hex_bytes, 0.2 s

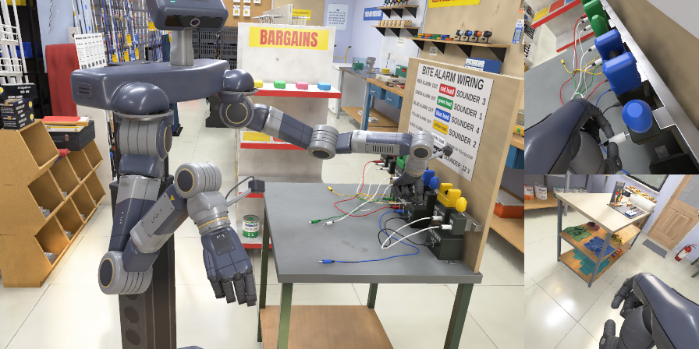R -5 478 669, 25 97 8, 32 0 -95, 8, tips 17 30 106, 18 63 108, 7 44 74, -10 40 66, -21 39 60. L 528 540 1297, 23 95 -19, 19 -24 -95, 0, tips 17 -35 107, 19 -55 109, 7 -45 63, -10 -43 55, -22 -42 50. Base. Camera 661, 2 33 94, 100 -5 0

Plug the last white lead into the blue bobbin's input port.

800800800800800800E97800800800800800800800800800800800800800800800800800800800800800FFF80A7D37DA80982D7DE800800800800800800800800800800800800
